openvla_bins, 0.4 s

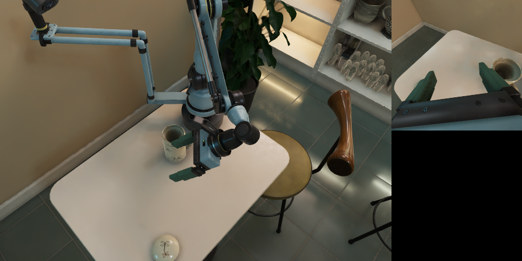R -52 80 784, -81 35 48, 0 -81 59, 94. Camera 1610, 0 -59 -81

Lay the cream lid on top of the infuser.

125 197 105 128 125 127 255
